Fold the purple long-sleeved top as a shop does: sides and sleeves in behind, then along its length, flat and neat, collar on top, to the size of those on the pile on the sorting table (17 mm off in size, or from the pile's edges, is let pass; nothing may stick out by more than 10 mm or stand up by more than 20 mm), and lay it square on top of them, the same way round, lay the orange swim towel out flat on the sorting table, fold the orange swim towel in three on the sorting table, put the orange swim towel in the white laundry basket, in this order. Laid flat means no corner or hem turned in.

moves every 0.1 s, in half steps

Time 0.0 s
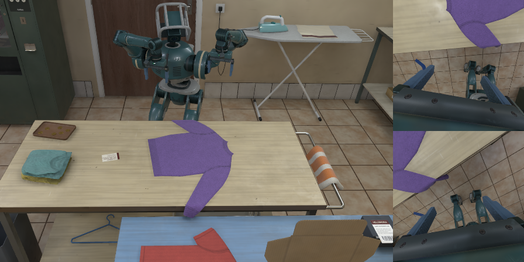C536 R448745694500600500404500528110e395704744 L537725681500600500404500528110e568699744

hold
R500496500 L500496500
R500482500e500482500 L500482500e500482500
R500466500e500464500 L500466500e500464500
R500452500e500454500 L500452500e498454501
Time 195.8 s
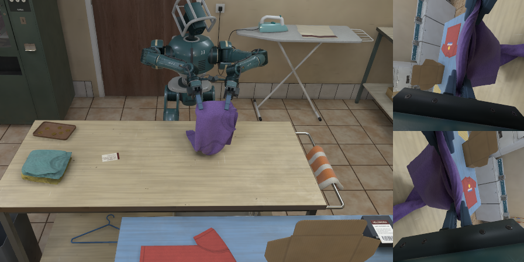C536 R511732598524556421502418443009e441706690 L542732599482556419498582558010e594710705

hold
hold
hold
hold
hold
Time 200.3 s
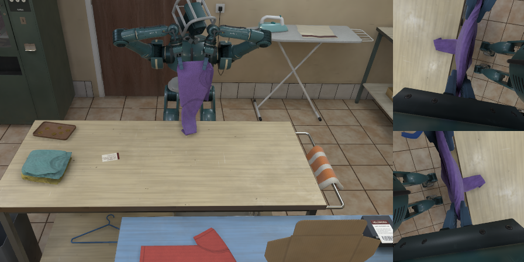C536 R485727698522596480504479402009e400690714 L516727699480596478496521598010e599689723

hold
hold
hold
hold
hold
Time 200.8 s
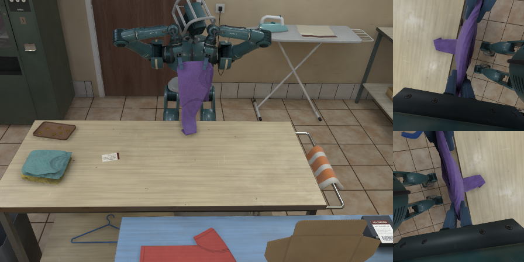C536 R485727697522596480504479402009e400690714 L516727699480596478496521598010e599689723

hold
hold
hold
hold
hold
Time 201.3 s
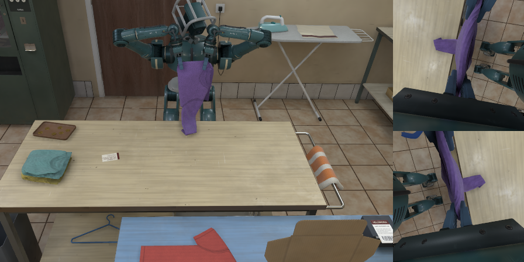C536 R485727697522596480504479402009e400690714 L516727699480596478496521598010e599689723

hold
hold
hold
hold
hold
R500482504496500500500 L500482504497500499500
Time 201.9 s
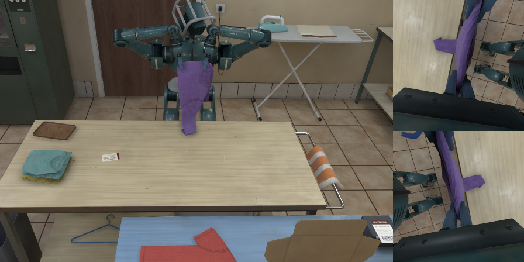C536 R485727698522596480504479402009e400690714 L516727699480596478496521598010e599689723

R499462507491500500500 L499462507493500499500
R499438512487500501500 L499438513487500499500
R498422514485500500500e509466529 L499422513485500500500e492470530
R500414515482500499500e509462533 L500414515482502499500e489466534
R499414513482500499500e512464532 L499412513482502499500e485466531
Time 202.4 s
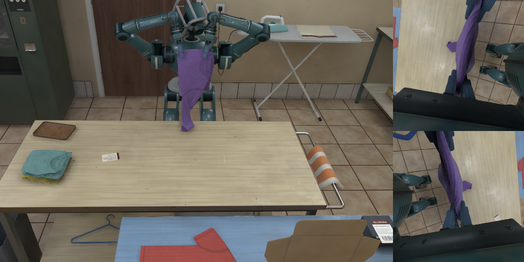C536 R485709701522592467504466406009e402684720 L516709702480592466497534594010e597682729

R499414512482500499500e513466529 L499412513482500499500e485468529
R499412512480500500500e516468530 L500412511482500499500e482470528
R499412512480500500500e518470529 L500412511479500498500e480472529
R500416509480500500500e518472529 L500416509479500498500e479472527
R501430506484500498500 L499430507482500499500
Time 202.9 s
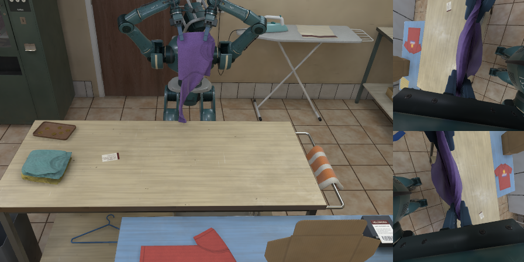C536 R485686703523585452504450413009e406675727 L516686705481585451497549587010e593675736

R500448504488500499500 L500450504488500499500
R499474503 L501472502494500501500
R500492500
hold
hold
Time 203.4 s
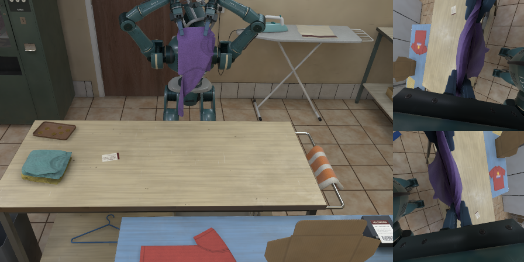C536 R485681704523583450504448415009e408673729 L516681705481583448497553585010e591673738

hold
hold
R498500501
L501500502
R499500503
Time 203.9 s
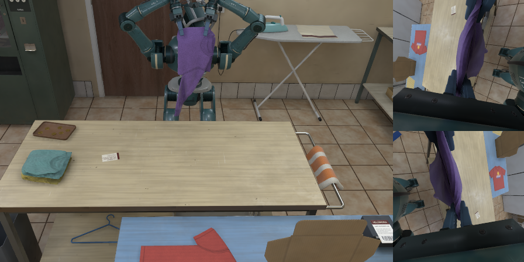C536 R485681704523583450503448415009e407673729 L516681705481583448497553585010e591673738

hold
L500500500
hold
hold
hold
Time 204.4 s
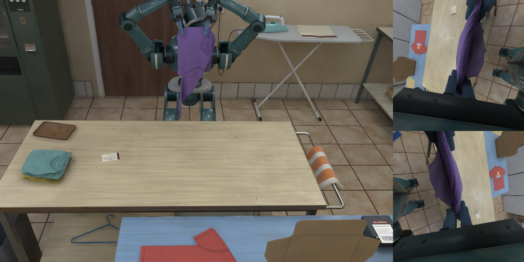C536 R485681704523583450503448415009e407673729 L516681705481583448497553585010e591673738

hold
hold
hold
hold
hold
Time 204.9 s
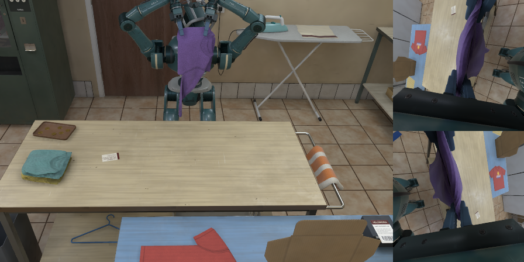C536 R485681704523583450503448415009e407673729 L516681705481583448497553585010e591673738

hold
hold
hold
hold
hold
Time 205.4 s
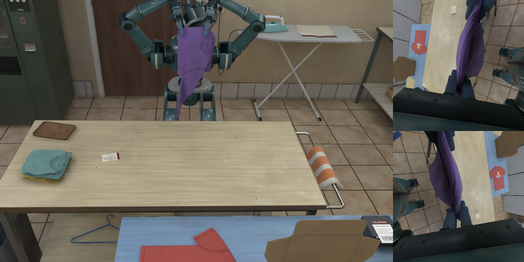C536 R485681704523583450503448415009e407673729 L516681705481583448497553585010e591673738

hold
hold
hold
hold
hold
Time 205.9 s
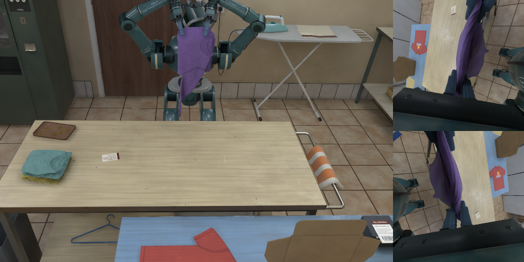C536 R485681704523583450503448415009e407673729 L516681705481583448497553585010e591673738

hold
hold
hold
hold
hold
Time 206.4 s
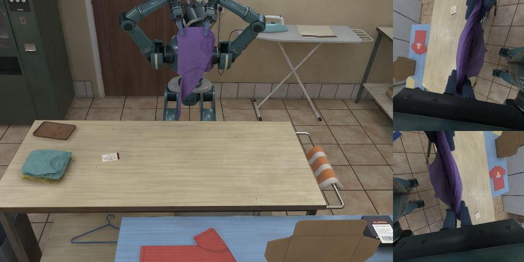C536 R485681704523583450503448415009e407673729 L516681705481583448497553585010e591673738

hold
hold
R499502498 L500502500
R499516498502500499500 L499516498502500499500
R498534496504500500500 L501534497506500499500
R499556494510500502500 L501556493511500500500
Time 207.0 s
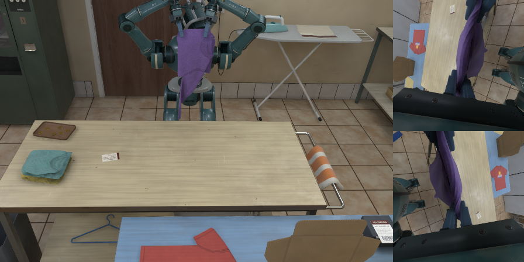C536 R484684704523584451503448414009e406675728 L515683705481584448497552585010e592674737

R500570491514502502500e485520481 L503570492515500500500e519520485
R500578491516502502500e482524480 L502578490516500502500e519522483
R499580492515500500500e481526478 L501580493516500502500e519526478
R499580492515500500500e483528477 L501580493516500502500e515526476
R499578492516500502500e487528475 L501578493518500501500e513526476
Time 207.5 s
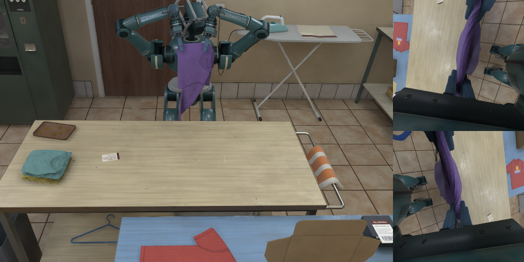C536 R484705702522590463503461408009e402681722 L516705703480590461497539592010e597680732

R501578493516500502500e488530474 L501578493517500499500e511526475
R500578491518500501500e488530474 L501580493515500500500e511528475
R499578492516500502500 L500580491515500500500e511528475
R499576492515500500500 L501574493516500502500
R499562494513500501500 L502560495513500501500
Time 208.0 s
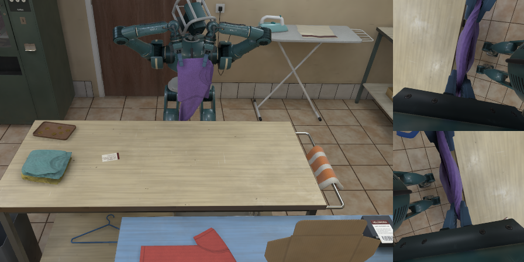C536 R485724700522594475504473404009e399689716 L516724701480594473497526596010e599687725

R500544496509500500500 L502544495509500500500
R500522500504500500500 L501524497
R498508501
hold
hold
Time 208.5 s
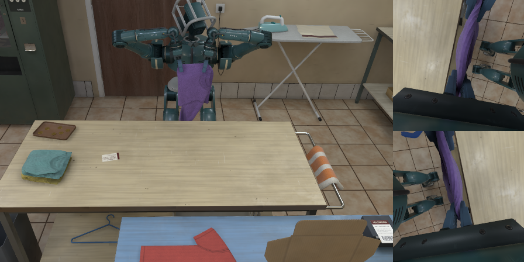C536 R485732699522596480504479402009e399692713 L516732700480596478496521598010e600690723

hold
hold
hold
B505504500
B515511500
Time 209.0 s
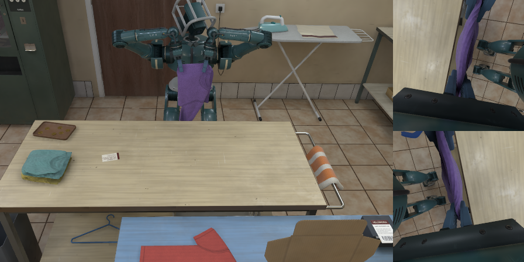C536 R485732699522596480504479402009e399692713 L516732700480596478496521598010e601690722

B527519501
B537526501
B543531501
B544532500
B541530501
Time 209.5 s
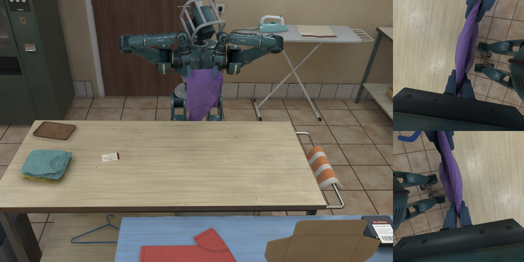C536 R499732680522596480504479402009e414692694 L531732681480596478496521598010e615690704

B535525501
B526518501
B515510500
hold
R497498503
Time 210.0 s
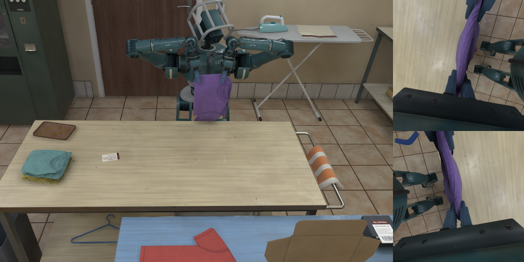C536 R509732668522596481504479402009e423692682 L540732670480596479496521598010e624690693

hold
hold
hold
hold
hold
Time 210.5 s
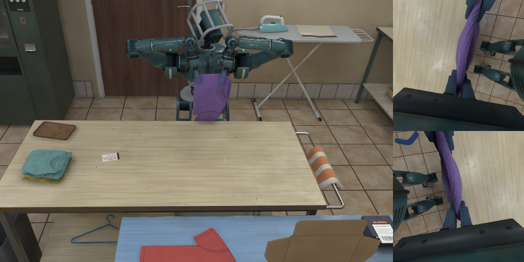C536 R508732669522596480504479402009e422692683 L539732670480596478496521598010e624690693

R500500500 L500500500
hold
hold
hold
hold
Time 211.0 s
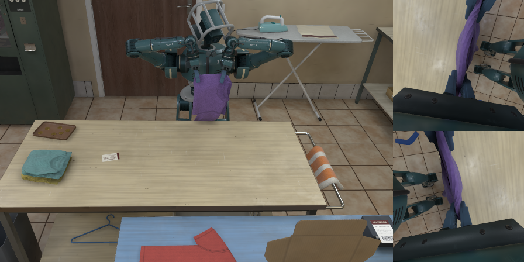C536 R508732669522596480504479402009e423692683 L539732670480596478496521598010e624690693

hold
hold
hold
hold
hold
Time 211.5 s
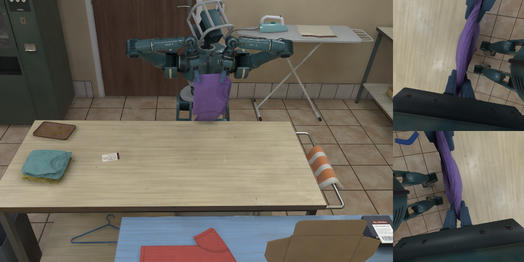C536 R508732669522596480504479402009e423692683 L539732670480596478496521598010e624690693

hold
hold
hold
hold
hold
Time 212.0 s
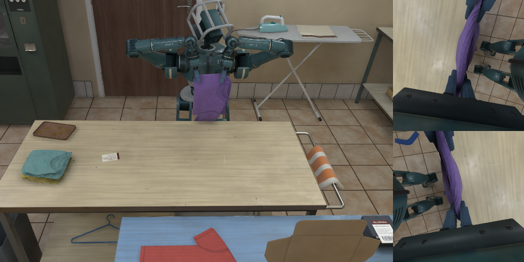C536 R508732669522596480504479402009e423692683 L539732670480596478496521598010e624690693

hold
hold
hold
hold
hold
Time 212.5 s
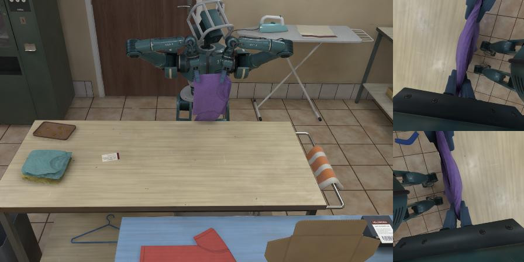C536 R508732669522596480504479402009e423692683 L539732670480596478496521598010e624690693

hold
hold
hold
hold
hold
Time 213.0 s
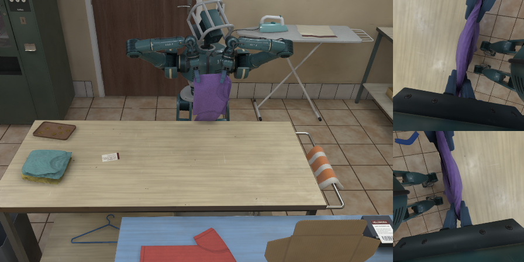C536 R508732669522596480504479402009e423692683 L539732670480596478496521598010e624690693

hold
hold
hold
hold
hold
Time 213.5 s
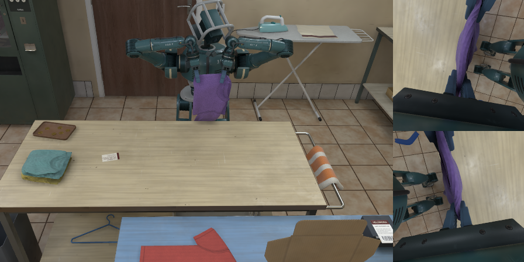C536 R508732669522596480504479402009e423692683 L539732670480596478496521598010e624690693

hold
hold
hold
hold
hold
hold
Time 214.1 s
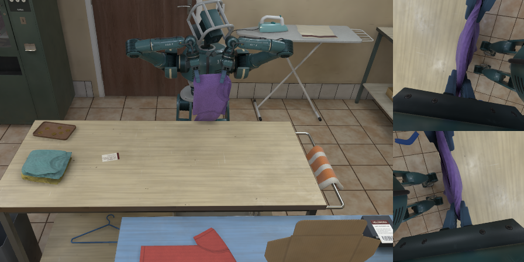C536 R508732669522596480504479402009e423692683 L539732670480596478496521598010e624690693

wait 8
R499500498 L501500497
R500502489 L501502488
R501506478503500501500 L501506478503500501500
R501510462506500499500 L503510463506500499500
R502514451507500501500 L502514451508500499500
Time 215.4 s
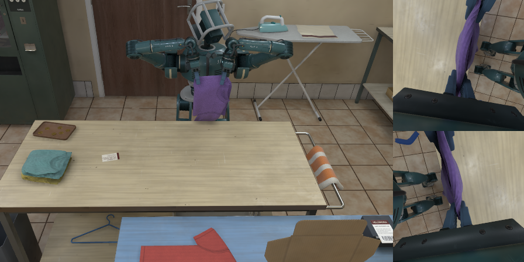C536 R509733665522596482504481402009e423694681 L540733666480596480496520598010e623692691

R502516446507500501500 L502516446509500500500
R503518448507500501500 L503518448507500501500
R503520448507502501500e510514482 L503520448507500501500e492514482
R501522449507502501500e512512483 L503522448506500499500
R502522451507500501500e511516482 L504524450506500499500
